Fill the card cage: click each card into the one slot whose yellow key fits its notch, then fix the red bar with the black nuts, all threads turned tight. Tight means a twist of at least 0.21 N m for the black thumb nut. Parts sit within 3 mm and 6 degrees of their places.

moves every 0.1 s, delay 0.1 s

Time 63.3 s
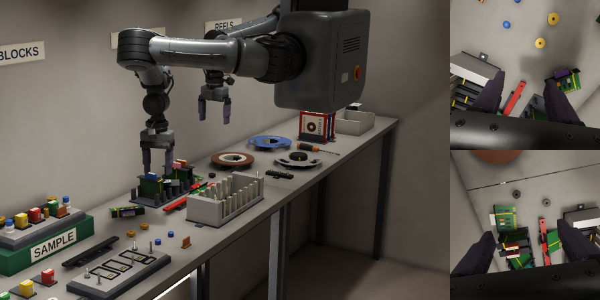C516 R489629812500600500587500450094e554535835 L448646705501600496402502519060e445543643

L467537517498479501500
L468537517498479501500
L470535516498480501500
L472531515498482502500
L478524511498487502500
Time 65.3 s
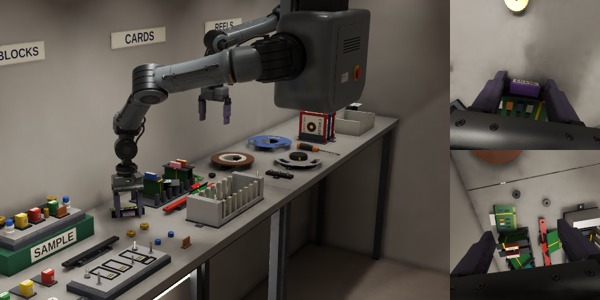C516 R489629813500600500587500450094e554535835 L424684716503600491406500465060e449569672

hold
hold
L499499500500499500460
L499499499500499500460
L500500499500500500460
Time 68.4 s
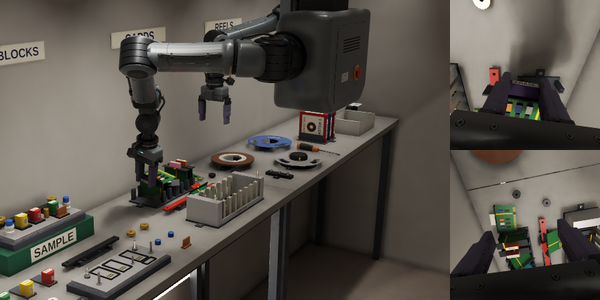C516 R489629813500600500587500450094e554535835 L438659726492598517422483560043e445549653

L522487514505529510500
L523488513505529511500
L523488513505529511500
L522488513504528512500
R500500499500500500460 L522487514504527514500e500500500
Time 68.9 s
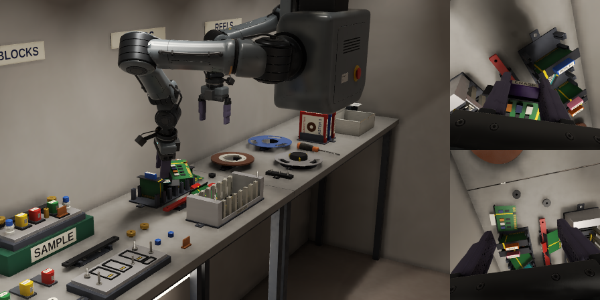C516 R489629813500600500587500450094e554535835 L450652733486594532471465589043e445545650

R499500492497503499460e495496497 L523487514504527515500e500501501
R497500481493506497460e490495494 L523488512503527515500
R493500467488511494500e485502493 L522487512503527516500
R491500455484515492500e481511492 L522486513503526517500
R491500447482517489460e479515491 L523487513502525517500
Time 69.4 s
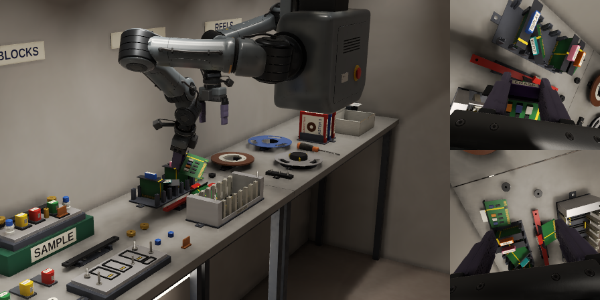C516 R488629804505599489581490443081e550534833 L463645741480586546531461587043e445543653

R491499445481518487460e479518490 L523488513502525518500e500505507
R490499444481518486470e479522489 L522487513502525520500e499510507
R490499444481517485500e479524487 L523487513502524520500e501501515
R490498447483515484500 L522487513501522520500
R491497452485514484500 L520488511501520519500
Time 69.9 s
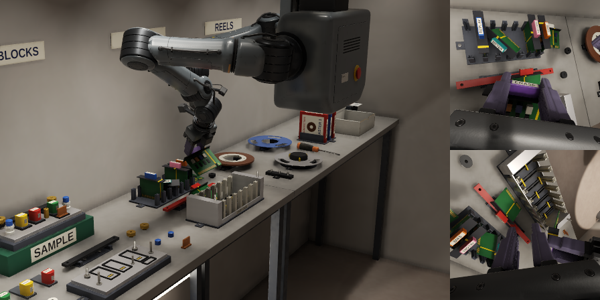C516 R483629773520586453551450430023e538545826 L475638749476577559578480559043e445543660

R494498464488510488500 L515491508501515514500
R496499477492506492500 L510494505501509509500
R497499489496503496500 L505497503500505505500
L501499501
hold
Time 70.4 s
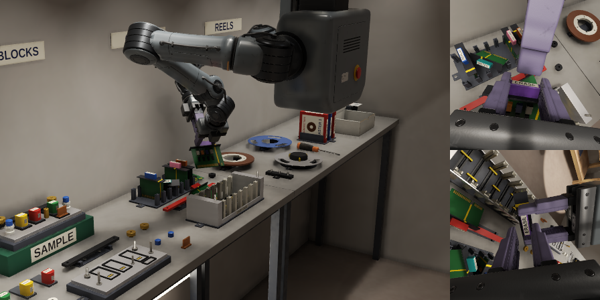C516 R481627756527571434527429435023e532554820 L482633753473571566593500538043e446541667

hold
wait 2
R501503498
R502506495
R504510492501501500500
R505512489
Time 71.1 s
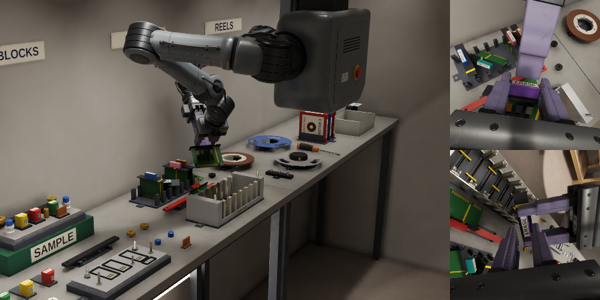C516 R481629755527571434527429435023e532555820 L482633753473571565593500537043e446541667

R504511490
R503509491
R501506494
R501504497
hold
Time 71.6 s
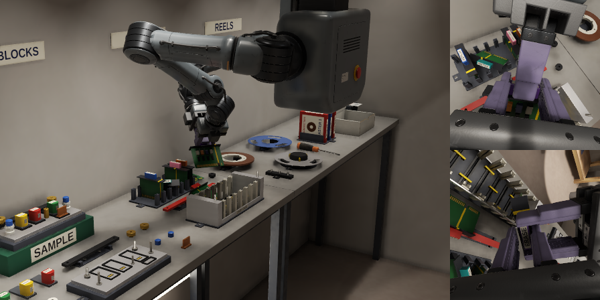C516 R483634750526571435526430434023e532559820 L482633753473571565593500537043e446541667

hold
R500500500500500501477
hold
hold
hold
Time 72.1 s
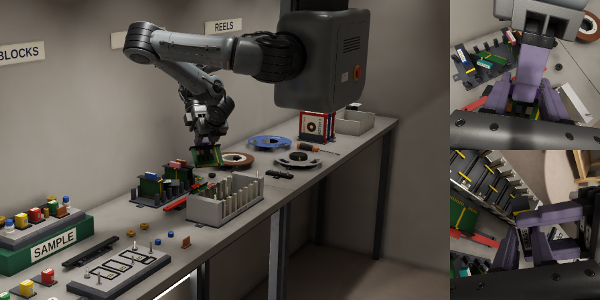C516 R483635750526571435527430434023e533560820 L482633753473571565593500537043e446541667

hold
hold
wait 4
L500500500500500500517
hold
L500499499
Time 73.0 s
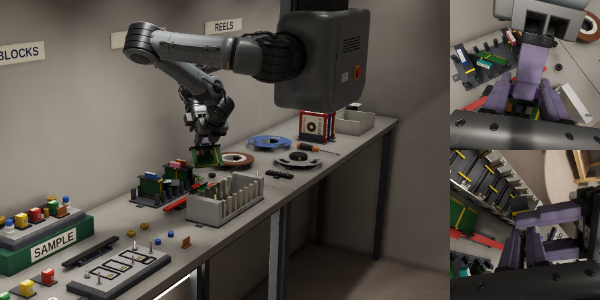C516 R483635750526571435527430434011e533560820 L482634753473571566593500537043e446541667

hold
hold
L500500500
L501498498
L503493493
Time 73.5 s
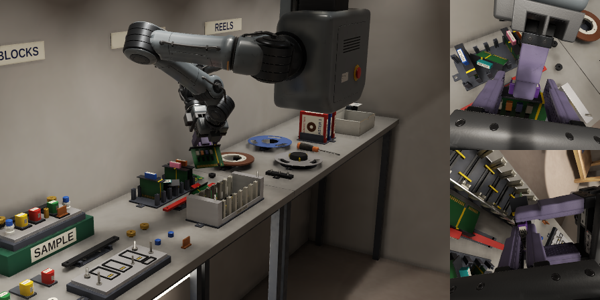C516 R483635750526571435527430434011e533560820 L482633753473571565593500537060e446541667

L503488484498500499500
L501486473493500497500
L493495466486500495500e503471486
L481512464479500493500
R500500499500498501500 L474522463475499491500e500491482
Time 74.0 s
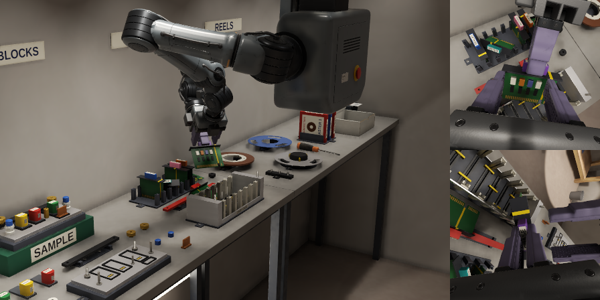C516 R483635750526571435527430434011e533560820 L481630740478581554593500537060e447532661

R501500498501496504500 L473524462473499490500e498503485
R503502496501491509500 L474523462474500490500
R505503495502485515500 L476521464475500491500
R505503493503481518500e500488501 L480517470479500493500e498508504
R505503493503479519500e498486500 L486512480486500495500e498512503
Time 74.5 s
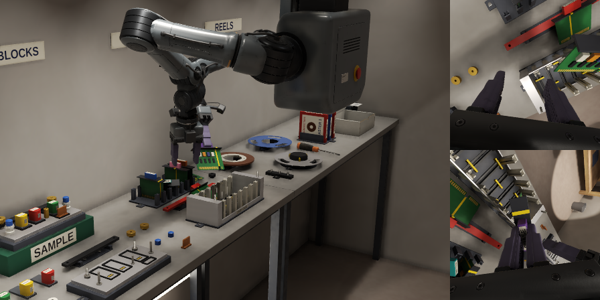C516 R485636748524577441550438440011e533558821 L468642719496599511593500538060e446531655

R506504491503478519500 L492507488491500497500e498507502
R506504491504477518500 L497502495e500502504
R506503492504476517500
R506503492504476516500
R506503492505475515500
